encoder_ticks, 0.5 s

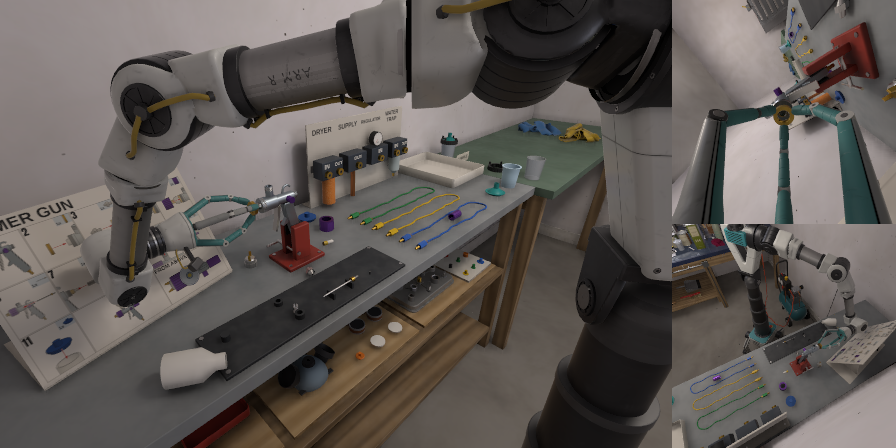R joints 30 85 -124 60 125 -101 38, -258 -667 184, -84 55 -1, -47 -74 -48, 26, tips 0 -20 199, 17 10 199, -17 10 199. Torso joints 502. Base. Camera 424 -301 530, -86 -21 -46, -22 97 -2
2389,3020,633,2733,3468,904,2479,26,0,-20,199,17,10,199,-17,10,199,502,0,0,2048

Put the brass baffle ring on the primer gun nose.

2357,2994,623,2692,3512,896,2453,12,0,-6,195,-5,-1,191,4,-1,191,502,0,0,2048
